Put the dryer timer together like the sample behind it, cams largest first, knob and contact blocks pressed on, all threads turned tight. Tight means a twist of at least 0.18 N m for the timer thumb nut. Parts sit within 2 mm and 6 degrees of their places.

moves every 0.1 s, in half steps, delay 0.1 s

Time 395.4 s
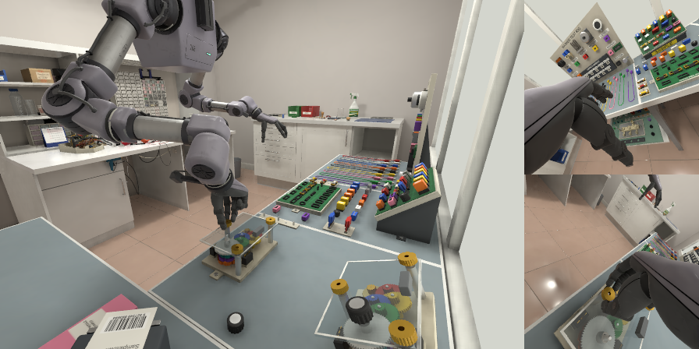C518 R473576385500600500522500598027t514527624i522569625m505569626r489540562l473538556e397504381 L511550550524597495405524521096t515512623i526395624m505394625r484394622l460398603e399499581

Rt501499501l500500503
R500500500500500500500t501500501i500499500m500498500r500500502
Rt500504500i500496500m500495500
Rt500506500i500495500m500495500
Ri500495500m500494500
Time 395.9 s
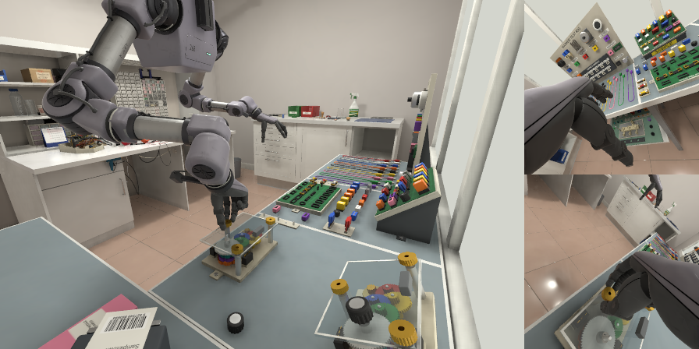C518 R473576385500600500522500598026t515526625i522567625m505568626r489540566l473538559e398504381 L511550550523597495405524521096t515512623i526395624m505394625r484394622l460398603e399499581

Rt500499500i500501500m500494500
Rt501507498i500496499m500496498
Rt502524492i499488496m500490495r500501498l500500498
Rt503531488i499484495m500487493r500500497
R500500500500504500500l500500497
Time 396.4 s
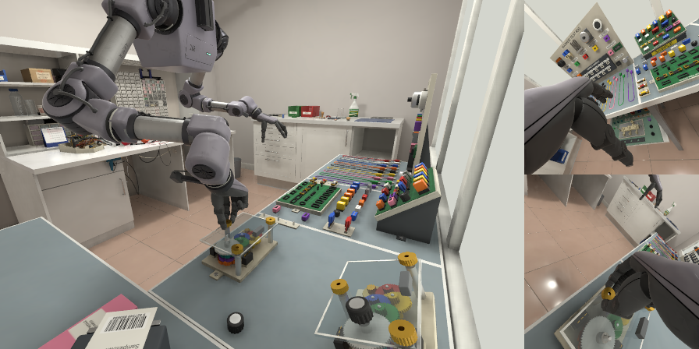C518 R473576385500600500522500598018t514530624i522565625m505563625r489540565l473538558e398504381 L511550550523597495405524521096t515512623i526395624m505394625r484394622l460398603e399499581

R498500500500526500500i499484495m500486494r500500497
R498500500500548500500t505528489r500500497l500500498
R498500500500560500500t506530488i499483494m500486494l500500498
R500500502500564500500t507533485i498481493m500484493r500500497l500500498
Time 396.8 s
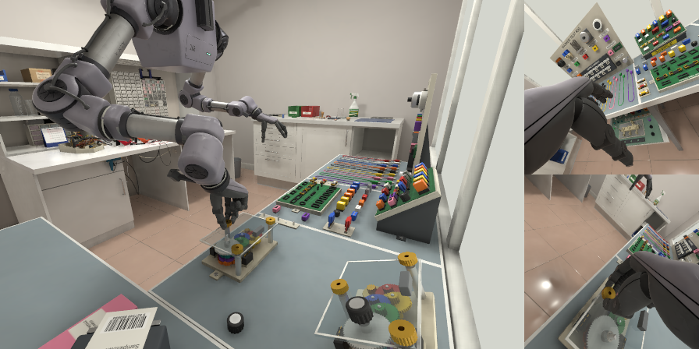C518 R473576385499600500540500592017t513531624i522564625m505563625r489540561l473538556e393501380 L511550550523597495405524521096t515512623i526395624m505394625r484394622l460398603e399499581

R500500502500562498500t507537482i498479492m500482492l500501498
R500500502500556498500t507539480i498478491m500482491r500501497l500501498
R500500502500548498500l500501498
R500500502500546500500l500501498
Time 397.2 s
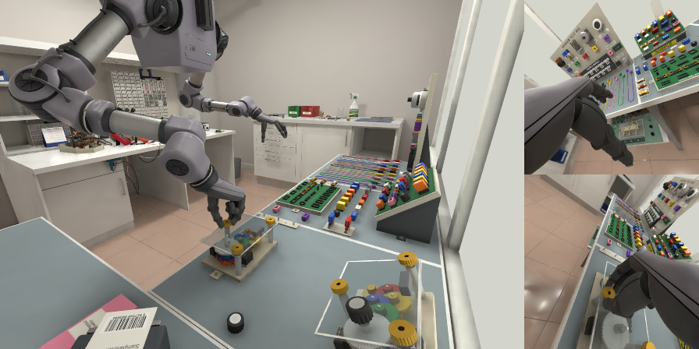C518 R473576385499600500575500566016t514532624i522564625m505562625r489540558l473538553e383497380 L511550550523597495405524521096t515512623i526395624m505394625r484394622l460398603e399499581

R500500502500544500500r500501499
R500500502500544500500
R502500502498544498500
R502500502498544498500t508538480r500501499l500501499
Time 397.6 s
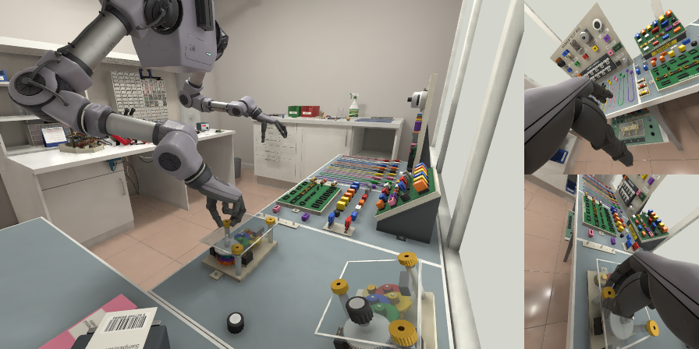C518 R473576385499600501593500538016t513532624i522564625m505562625r488542557l472539552e378498387 L511550550523597495405524521096t515512623i526395624m505394625r484394622l460398603e399499581

R502498502500544500500
R502500502500544500500
R502500502498544500500
R502498502498542500500
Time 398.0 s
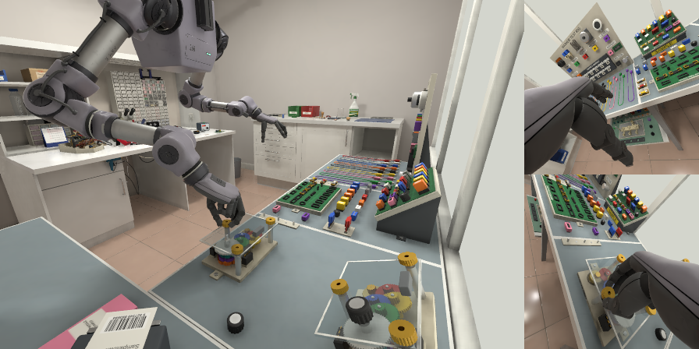C518 R473576385500600501600500502016t514532624i522564625m505561625r488542556l472540551e374504401 L511550550523597495405524521096t515512623i526395624m505394625r484394622l460398603e399499581

R504498501500526500500
hold
hold
R504500501498500498500
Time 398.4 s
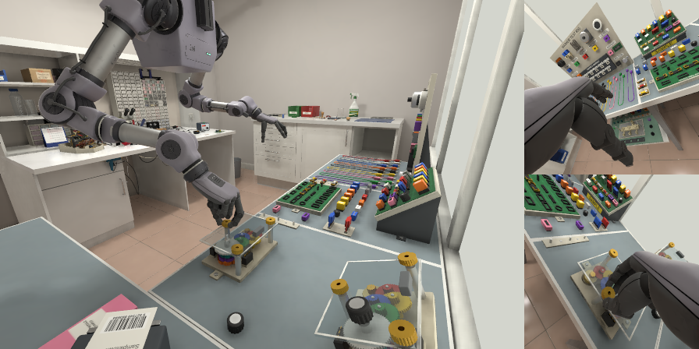C518 R473576385499600501599501487016t513532624i522564625m505561625r488542556l472540551e374505405 L511550550523597495405524521096t515512623i526395624m505394625r484394622l460398603e399499581

hold
hold
R504498501500526500500t509539480
R504498501500552500500
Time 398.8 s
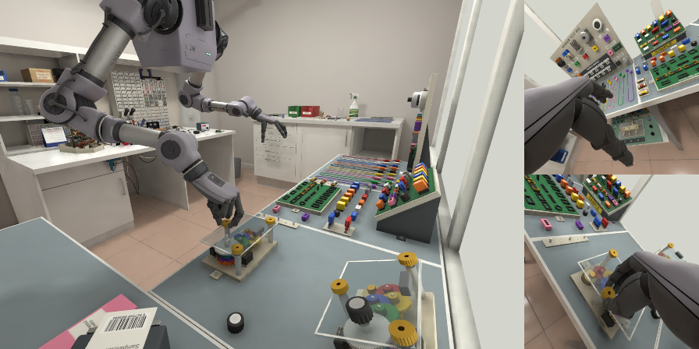C518 R473576385500600500599500487016t513532624i522564625m505561625r488543556l472540551e373506406 L511550550523597495405524521096t515512623i526395624m505394625r484394622l460398603e399499581

R504500501500560500500
R504500501500560500500
R504498501500556500500m500484492
R504498501498552500500
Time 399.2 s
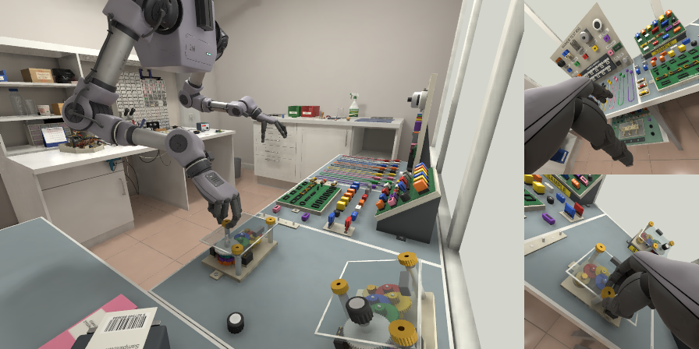C518 R473576385500600501586501449016t514531624i522564625m505561624r488543556l472540551e376511420 L511550550523597495405524521096t515512623i526395624m505394625r484394622l460398603e399499581

R506500499498550500500
R506498499500548500500
R506498499500546500500
R506498499498548500500
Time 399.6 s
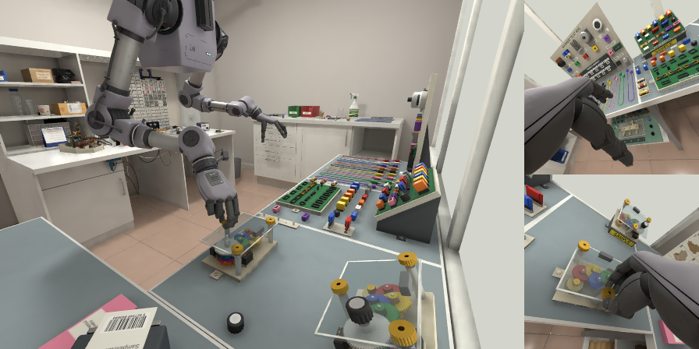C518 R473576385500600501559501419016t513531624i522564625m505561624r488543556l472540551e384516433 L511550550523597495405524521096t515512623i526395624m505394625r484394622l460398603e399499581

R506498497498550500500
R506498497498548500500
R504498498498548500500t512539480
R504498498500544500500
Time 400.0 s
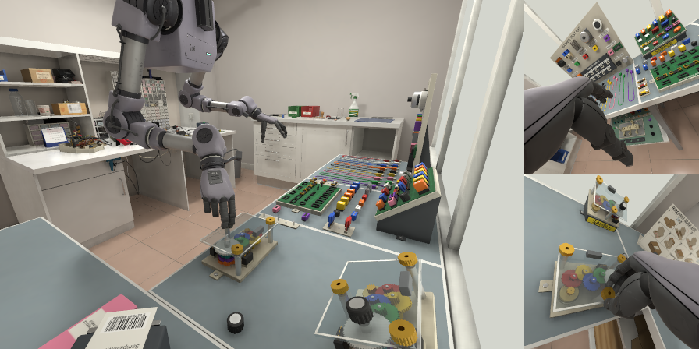C518 R473576386500600500527500404016t511532624i522563625m505561625r488542556l472540551e392519439 L511550550523597495405524521096t515512623i526395624m505394625r484394622l460398603e399499581

R504498498500528500500
hold
hold
hold
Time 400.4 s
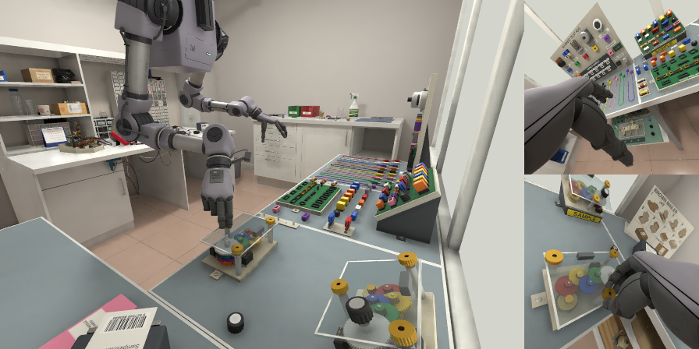C518 R474576386500600500512500401016t513531624i522563625m505562625r488543556l472540551e395520440 L511550550523597495405524521096t515512623i526395624m505394625r484394622l460398603e399499581

R501498496500512500500
R501498496500524500500t512540479
R502498498498530500500
R502498498498528500500
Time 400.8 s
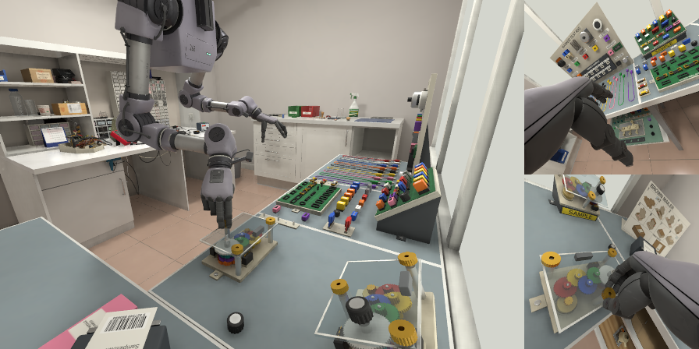C518 R474576386500600500501500400016t513531624i522563625m505562625r488543556l472540551e398521441 L511550550523597495405524521096t515512623i526395624m505394625r484394622l460398603e399499581

R501498496500518500500
hold
hold
hold
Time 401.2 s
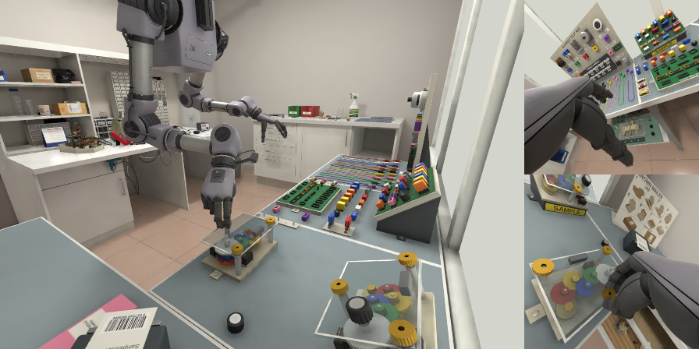C518 R474576386500600500492500400016t513531624i522562625m505562625r488543556l472540551e400521441 L511550550523597495405524521096t515512623i526395624m505394625r484394622l460398603e399499581

R500500498500500500500
Rt513540479
hold
hold
Rt508526490i499487496m500489496
